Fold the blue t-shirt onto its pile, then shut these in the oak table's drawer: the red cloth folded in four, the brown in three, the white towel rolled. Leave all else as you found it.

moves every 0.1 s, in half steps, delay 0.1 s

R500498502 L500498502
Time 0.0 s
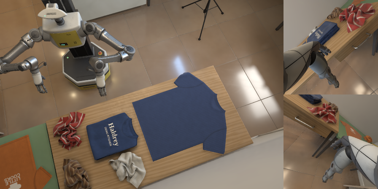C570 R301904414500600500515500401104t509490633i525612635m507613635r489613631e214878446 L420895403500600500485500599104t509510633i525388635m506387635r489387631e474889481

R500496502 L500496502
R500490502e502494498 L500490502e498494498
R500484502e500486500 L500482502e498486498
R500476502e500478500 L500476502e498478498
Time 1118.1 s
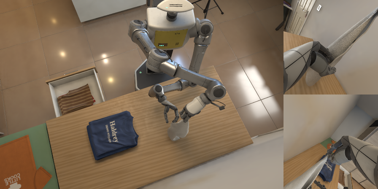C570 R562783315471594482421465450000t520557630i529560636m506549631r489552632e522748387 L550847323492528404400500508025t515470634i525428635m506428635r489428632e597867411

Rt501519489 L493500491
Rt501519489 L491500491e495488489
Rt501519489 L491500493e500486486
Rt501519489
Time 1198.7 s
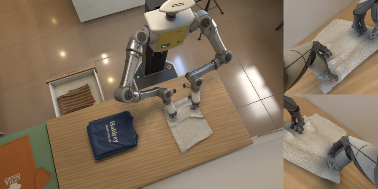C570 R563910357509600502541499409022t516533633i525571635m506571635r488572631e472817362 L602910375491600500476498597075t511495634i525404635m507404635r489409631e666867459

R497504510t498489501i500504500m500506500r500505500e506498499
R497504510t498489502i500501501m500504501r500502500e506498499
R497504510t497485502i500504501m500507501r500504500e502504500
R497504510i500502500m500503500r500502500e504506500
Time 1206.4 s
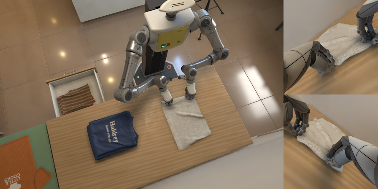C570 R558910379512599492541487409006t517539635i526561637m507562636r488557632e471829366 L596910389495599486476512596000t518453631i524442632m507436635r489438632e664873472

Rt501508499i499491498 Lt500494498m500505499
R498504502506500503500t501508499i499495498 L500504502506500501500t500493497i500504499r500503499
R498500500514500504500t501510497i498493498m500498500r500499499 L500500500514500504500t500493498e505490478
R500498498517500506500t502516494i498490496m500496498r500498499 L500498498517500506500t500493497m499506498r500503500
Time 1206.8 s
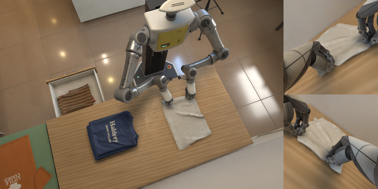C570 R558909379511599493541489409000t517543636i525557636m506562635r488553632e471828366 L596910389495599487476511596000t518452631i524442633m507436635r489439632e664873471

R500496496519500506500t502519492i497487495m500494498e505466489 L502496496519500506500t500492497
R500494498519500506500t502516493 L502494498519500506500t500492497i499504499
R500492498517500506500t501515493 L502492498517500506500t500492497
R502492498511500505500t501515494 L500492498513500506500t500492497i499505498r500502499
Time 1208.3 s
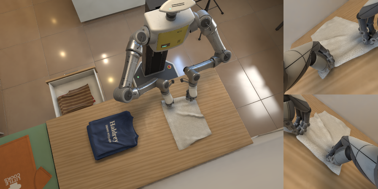C570 R558907378506599511541508409000t518547633i526557636m506561634r488557632e471818363 L597907387489599506476492597000t518454632i525439634m506437634r489438632e666869463

R502494496496500500500t497485501i499514499m501511501r500511499 L501496490496500498500m500490501r500490499
R502494496496500498500t499493500r500507500 L499494490494500497500t499506500m500495500
R502494496494500497500 L499494490
R500496496 L499496492496500500500
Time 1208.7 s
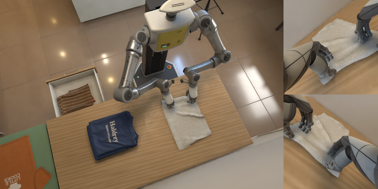C570 R559907376507599508541504409033t515526635i525576636m507576635r488575631e471819363 L597907384491600502476496597039t514477634i525422635m506421635r489421631e665869462

R500502498498500500500 L501502494
R500510500e506502499 L500510500
R500514502 L500514502
R500514502502500500500 L500514502
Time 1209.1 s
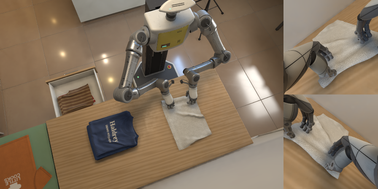C570 R559907375507600506541502409035t514525634i525576636m507576635r488577632e472820363 L597907383491600500476498597041t514478634i525421635m506421635r489420631e665869462

R500514502 L500514502502500500500
R500512502t500502500i500498500m500498500r500498500 L500512502t500497500i500501500m500501500r500501500e502496496
R500508500t501506499i500497499r500494500 L502508500t500496499r500504500
R500508500502500502500t501510498i500495499m500498500r500494500 L502508498t501489498i500504499m500502500r500505500
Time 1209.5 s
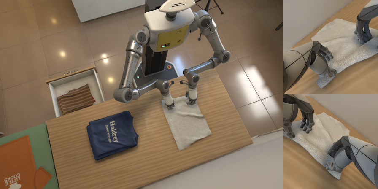C570 R559910375507600506541503409034t514525634i525576636m507576635r488577632e472821363 L597910383491600501476497597041t514478634i525421635m506421635r489420631e665869462

R500506498t501515496i499492498m499497499r500495500 L502508496t501483497i499507499m500504500
R500506498504500500500t501515496i499492498m499496499 L502508496502498502500t501484497i499508499
R500506498t500511497 L502506496t500488497i499507499m500503500r500502500
R500504498t500507498i500496499m500498500r500498500 L502506498504500500500t500491498i500506499m500503500r500503500
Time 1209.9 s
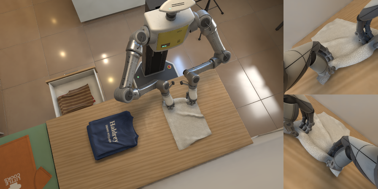C570 R560910374507600507541504409015t517538631i524569634m506572633r488570632e472821363 L597910381490600501475497597022t516465632i524427634m506425634r489425631e665869462

R500504498t499505499i500496500m500498501 L502506498t499494498i500505499m500503500r500504500
R500504498502500500500t499505499r500499500 L502504498t499495499i500504499
R500504498t499505499i500496500m500498501r500499500 L502504496502500500500t499496499i500504500m500502501r500503500
R500504496504500500500t500506498i500495499m500498500r500498500 L502504496t499496499
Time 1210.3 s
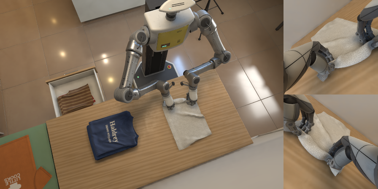C570 R560910374507599508541505409009t517542631i524566634m506568633r488567631e472820363 L598910381490599502476496597011t517458630i524432633m506430633r489429631e665869461

R500504496t500507498m500498500 L504504497504500502500t499495499i500503500m500501501r500502501
R500504496504500502500t500507498m500498500r500498501 L504504497t499494499i500504499m500501501r500502501
R500504496t500507498i499495499 L505504495504500500500t499494499m500501501r500502500
R500504496t500508498 L503504494504500500500t500494498i500504499m500501501r500502500
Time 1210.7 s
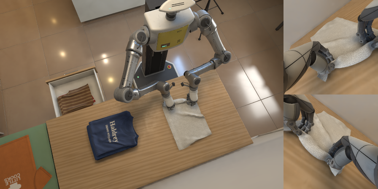C570 R560910373506599510541507409007t517542631i524565634m506566633r488565631e473819363 L598910380489599504476494597007t518457631i524435634m506433633r489433631e665868460

R500504496502502500500t500508498 Lt500493498i499504499m500501501
Rt500509498m500499501 L502504500t500493498m500501501r500501501
R498504500502500500500t500509497i500495498m500498500r500499500 Lt500493498
Rt500509497i500494498 Lt500492497i500505499m500501500r500501500
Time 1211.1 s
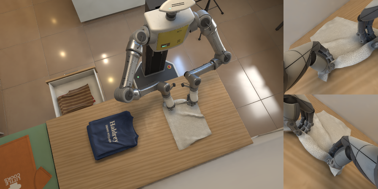C570 R561910372506599511540508409006t517542632i524564634m506565633r488563631e473819363 L598910379489599505476492597005t518457631i524436634m506435633r489435631e665868459

R498500502498500500500t500509497 L500500502t500492497
R498494502494500499500t500509497m500498500 L500494502496498500500t500492497m500501500
R498490504492500497500t500509497e502500500 L500490504492498497500t500492498m500502500r500501500
R499486506492500497500t500509497 L499486506492500497500t500492498
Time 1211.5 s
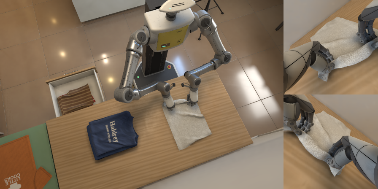C570 R560910372506599509541506409006t517542632i525564634m506566634r488563632e472819363 L598910378489599504475493597005t518456631i525436634m506435634r489436631e665868459

R500484504492500497500t500509497i499493498m500496499 L499486506492500497500t500492498i499506499r500501500
R500486504494500497500t500509497 L500488504494500497500t500492497m500503499r500502500
R498492504496500500500t500509497r500498500 L500492502496500500500t500492497i499507498
Rt500510497 Lt500491497i499507498m500504500r499502500
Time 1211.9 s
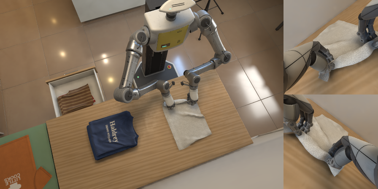C570 R560907372508600504541500409006t517543632i525564635m506566635r488563632e472819363 L598907379491600499475499597004t518456632i525436635m506435634r489437631e665868460

Rt500510497 L500498502t500491497
Rt500510497i499492498 Lt500490497m500504499
Rt500510496m500495498 Lt500490496i499508497m500504498r500502500
Rt500510496r500498499 Lt500489496
Rt500511496 Lt500489496i499509497
Rt500511496i499492497 Lt500489496
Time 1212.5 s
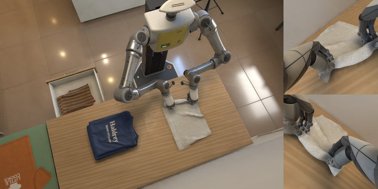C570 R560907372508600503541500409006t517543632i525564635m507565635r488562632e472819363 L598907379491600498475500597003t518455632i525436635m507436635r488440631e665868461

Rt500511496 Lt500489496
R500496504490500497500t500511496 L499496506491500495500t500489496
R497492506479500491500t500511496 L499492512477500491500t500489496
R497490510471500490500t500511496 L496490516471500490500t500489496e500512530
R495492509471500490500t500511496 L496492518471500490500t500490496e501510528
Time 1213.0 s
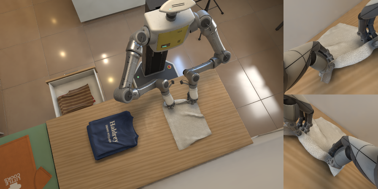C570 R560906372511599496541492409006t517543632i525564635m507565635r488562632e471822364 L598906379495599490475509597003t518455632i525436635m507436635r488440631e665870463

R495494507471500490500t500511496 L496492514471502490500t500490496
R497494506469500490500t500511496e505536511 L496494514471500490500t500490496
R497496508469500488500t500510496 L496496514471500490500t500490496
R497498508469500488500t500510496 L496498516469500490500t500490497
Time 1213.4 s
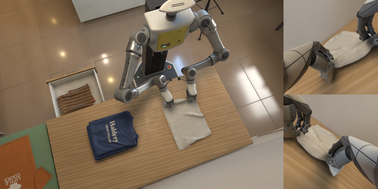C570 R560904372518595474539469413005t518543632i525565635m507565635r488562632e472830366 L598904381502595469477531592002t518455632i525436635m507436635r488440631e664873470

R495498507469500490500t500510497e510538513 L496498516469500490500t500490497
R497500508469500490500t500510497e506542517 L496500514469500490500t500490497
R499500508469500488500t500510497e493552527 L496500514469500490500t500490496m499505498r500501500
R497500508469500488500t500510496e486556535 L496500514469500488500t500490496
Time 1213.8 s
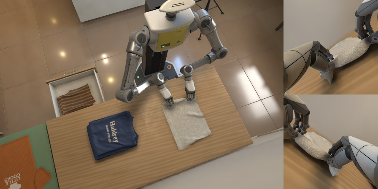C570 R560903373526583451536445425005t518544632i525565635m507565635r488562632e472842372 L597903384510583445481555581002t518454632i525435635m507436635r488440631e662876478

R495500505469500488500t500510496i499491497e486552537 L494500513469500488500t500491496
R497500506471500490500t500510496e488548537 L497500512471502490500t500491497
R497500506479500493500t500510497 L497502510481502494500t500491497
Rt500509497 Lt500491497
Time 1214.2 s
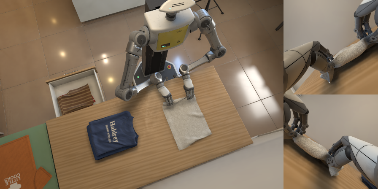C570 R559902373531570436531429437005t518544632i525565635m507566635r488562631e470850378 L597902385515570430486571569002t518454632i525435636m506436635r488441632e662877481

Rt500509497 Lt500491497
R500500500t500510496r500498500 Lt500491496
Rt500510496 Lt500491496
Rt500510496 Lt500491496
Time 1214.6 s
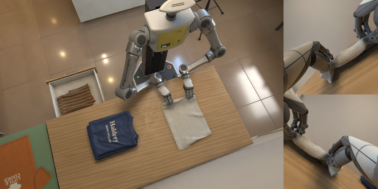C570 R559903373532567433530426440005t518544632i525565635m507566635r488561632e470851379 L597903385516568428487574566002t518454632i525435635m506436635r488441632e661877481

Rt500510497 Lt500491497
R500500504t500510497 L500500504t500491497
R497506506t500510497e491512511 L499506506t500491497
R497512508t500510496m500494498e486518518 L497512510498500500500t500491497
R497514508t500510496i499490497e488518519 L495512511t500491496
R497512510t500510496e490514515 L497512512t500491496
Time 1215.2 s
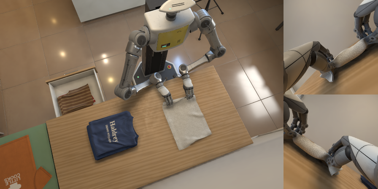C570 R559904374532567433530426440005t518544632i525565635m507566635r488561632e468854381 L597904386516567428487574566002t518454632i525435636m506436635r488441632e661878482

R497508512t500510496 L497508512t500491497
R496504514t500511496 L496506514t500491497
R494504513t501511496 L496504516t500490497
R494504515t501511496 L496504516t500491496
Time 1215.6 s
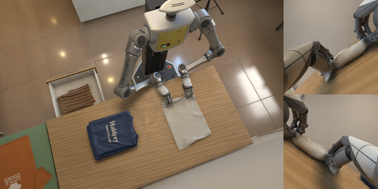C570 R558906376532567433530426440004t518544632i525564635m507565635r488561632e467856384 L596906389516567428487574566002t518454632i525435635m506436635r488441632e660879483

R496504516t501511496r500498500 L494504513t500491496
R496504516t501511496 L494504513t500491496
R494502515t501511496 L494502515t500490497
R494502517t501511496e488512517 L496502518t500490497e500500502
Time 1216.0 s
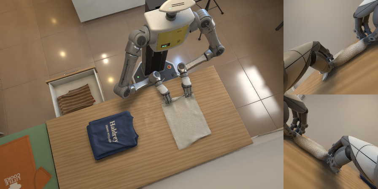C570 R557908379532567433530426440004t518544632i525564635m507565635r488560632e466858385 L595908392516567428487574566002t518454632i525435635m506436635r488441632e660879485

R494502517t501511496e483516522 L496502518t500490497
R494502517t501511496e488514519 L494502517t500491496
R494502515t501511496 L494504517t500490496i498511496m500506498
R494504513t501511496 L494502513t500490496
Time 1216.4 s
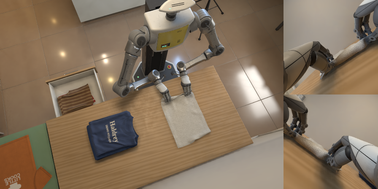C570 R556908382532567433530426440004t518544632i525564635m507565635r488560632e464861389 L594908395516567428487574566002t518454632i525435636m506436635r488441632e659880487

R497502510t501511496 L497500508t500490496
Rt501511496 Lt500490496
Rt501511496 Lt500490496
Rt501511496 Lt500490496
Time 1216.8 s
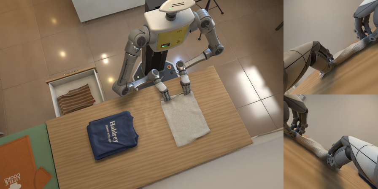C570 R555909384532567433530426440004t518544632i525564635m507565635r488560632e463862390 L593909397516567428487574566002t518454632i525435635m506436636r488441632e659880488

Rt501511496 Lt500490496
Rt501511496 Lt500490496
Rt501511496 Lt500490496
Rt501511496 Lt500490496
Rt501511496 Lt500490496
Rt501511496 Lt500490496
Rt501511496 Lt500490496
R500498500t500510496i498491497r500499499 Lt500491497i499510497m500505498
R502496500502500500500t500504499i499496498m499498499r500502499 L500498502502500502500t499498499i499506498m500502499r500497500
Rt499494501i499501500m500501500r500506499 L500496500t498508501i500500499m500498499r500493500
R500496500502500500500t498490502i500504500m500503500r500508500 L500494500502500500500t498512502i500497500m500496500r500491500
R500494500502500502500t498490502 L500494500504500500500t498512502i500496500m500496500
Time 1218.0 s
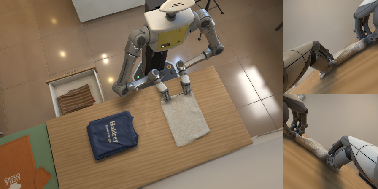C570 R556908384532568434530427439007t517542633i525565635m506565635r488562631e463862390 L593908397515568428486573566004t518456633i525436635m506436635r488438631e659880488

R502494500502500502500t499493501 L500496500
R500496502504500500500i500502500m500501500r500502500 L498496502502500500500i500498500m500498500r500498500
R497496510504500500500i500502500m500502500r500502500 L495496509504500500500t500503500i500498500m500498500r500498500
R494496517504500500500 L494496517504500502500
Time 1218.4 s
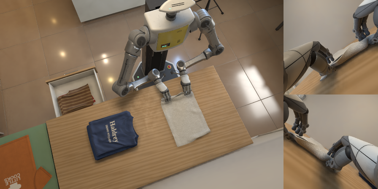C570 R556908384532570436531428437019t516532634i525568635m507568635r488568632e463861390 L593908396515570430486572568019t516467634i525432635m506432635r488432632e659880488

R493494521504500500500 L493496521504500502500t500501500
R496492516508500503500t500498500i500502500m500502500r500502500 L496492516508500503500t500502500i500498500m500498500r500498500
R500486504517500506500t499495500i500505500m500505500r500505500e495484487 L500484504517500506500t499505500i500494500m500494500r500494500
R500478496523500509500t499494500i500506500m500506500r500506500e492474479 L502478496523500509500t499505500
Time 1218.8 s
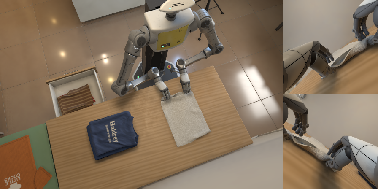C570 R554907388530574440532433433023t515531634i525570635m507570635r488571632e461860390 L592907400513574434484567573024t515470634i525430635m506430635r488429632e659880490

R503476494525500509500e490472479 L503476494527500509500
R503476494527500509500e490470481 L503476494527498509500
R502476496527500509500e492470479 L500476496527498507500
R503478492527500509500t500498500i500501500m500501500r501502500e495468477 L501478492525500507500t500502500i500498500m500498500r500498500
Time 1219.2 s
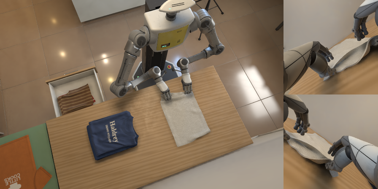C570 R555903387525585454536448423033t514526634i525576635m507576635r488576632e459855386 L592903399508586449480552583033t515474634i525425635m506425635r488424632e660880488

R506482487527500509500t499495500i500505500m500505500r501505500e497466475 L506482487525500509500t499505500i500495500m500495500r500495500
R507486479527500509500t499493500i500507500m500507500r500507500e499462474 L508486481527500509500t499507500i500493500m500493500r500493500
R509488479525500509500e501460472 L509490479527500509500
R507488479525500509500 L509490479527500509500
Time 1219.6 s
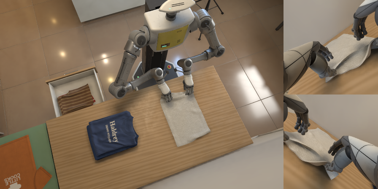C570 R556900384519595473539468414042t514522634i525580635m507580635r489581632e458848381 L593900397502595467477532592041t514478634i525420635m506420635r488420632e660879481

R507488479527500509500 L507488479525500509500e504486452
R509488479527500509500 L507488479525500509500e504484450
R509490479525500509500 L509490479527500509500e502484452
R506490483521500509500 L506490483523500507500e501486462
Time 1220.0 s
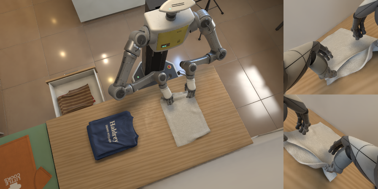C570 R557898380512599493541489409048t513519634i525583635m507583635r488584632e459839375 L594898392495599487476511596047t513481634i525417635m506417635r488417632e661876472

R503492492511500505500 Le501492478
hold
hold
L502498502
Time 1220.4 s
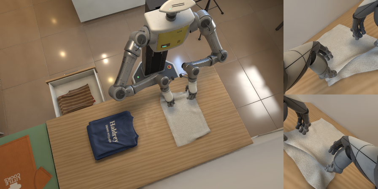C570 R558897378508600504541500409048t513519634i525583635m507583635r488584632e460834372 L595897390491600498476500597047t513481634i525417635m506417635r488417632e661874467

hold
hold
R502500500
L502498502
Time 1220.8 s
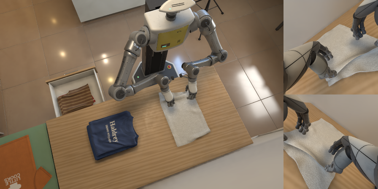C570 R558897378508600503541500409048t513519634i525583635m507583635r488584632e460834372 L595897390492600498476500597047t513481634i525417635m506417635r488417632e661874467

hold
hold
hold
L500500500
R500498500 L502500498 B499500500
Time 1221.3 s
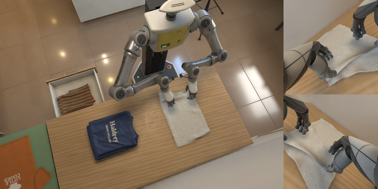C570 R558897378508600503541500409048t513519634i525583635m507583635r488584632e460834372 L595897390492600498476500597047t513481634i525417635m506417635r488417632e661874467

R502498496 L502498496 B497500500
R503498494 L502498496 B496500500
R503498494 L503498494 B495499500
R505498493 L505498493 B494499500
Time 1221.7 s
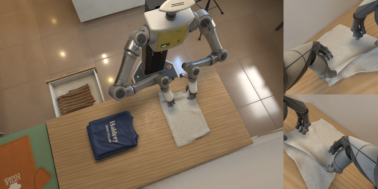C570 R558897378508600503541500409048t513519634i525583635m507583635r488584632e460833373 L595897390492600498476500597047t513481634i525417635m506417635r488417632e661874467

R505498489 L505498491 B493499500
R506498487 L505500489 B492500500
R508498485 L508500485 B491500500
R510498485 L510498483 B491499500
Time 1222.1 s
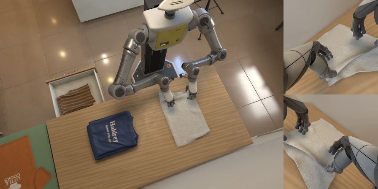C570 R558897377508600503541500409048t513519634i525583635m507583635r488584632e459832375 L595898390492600498476500597047t513481634i525417635m506417635r488417632e660873469

R508498483 L510496483500500500500 B490499500
R508500481 L508498481 B488499500
R508498481e507488493 L509498479 B487499500
R511496479e509486491 L511498479 B487499500
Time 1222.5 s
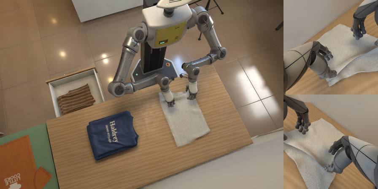C570 R558898377507600504541500409048t513519634i525583635m507583635r488584632e459832378 L595898390492600498476500597047t513481634i525417635m506417635r488417632e659872471

R511498477e509492493 L511498477 B487499500
R513500475e509494493 L513498475 B486498500
R513498473e509492493 L513498475 B485498500
R511496473e509492493 L511498475 B484499500
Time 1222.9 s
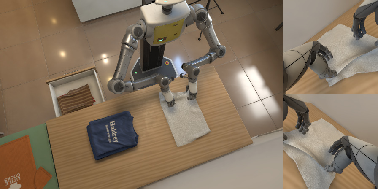C570 R558898377507600504541500409048t513519634i525583635m507583635r488584632e458829382 L596898390492600498476500597047t513481634i525417635m506417635r488417632e657870474

R513496475e511492493 L511496473 B484499500
R513498473e511492493 L513498473 B484499500
R513498471 L513498471 B484499500
R513498471 L513498471 B483498500
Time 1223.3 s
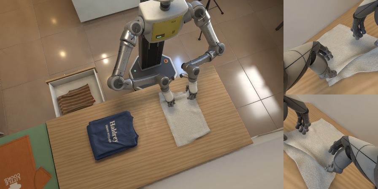C570 R558898377507600503541500409048t513519634i525583635m507583635r488584632e458827387 L595898390492600498476500597047t513481634i525417635m506417635r488417632e655868477

R513498471 L515498472 B483498500
R511496471 L513498473 B483499500
R513498471 L513498471e504486480 B483499500
R515498474 L513498471 B483498500
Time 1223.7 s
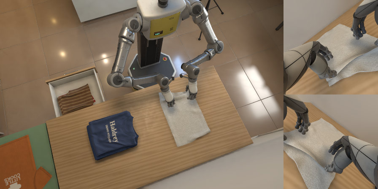C570 R558897377508600504541500409048t513519634i525583635m507583635r488584632e457826393 L595898390492600498476500597047t513481634i525417635m506417635r488417632e652866481

R513498471 L513498471 B484498500
R511498471e515490492 L513498473 B484499500
R511498473 L513496473 B484499500
R513496475 L513498473 B484499500
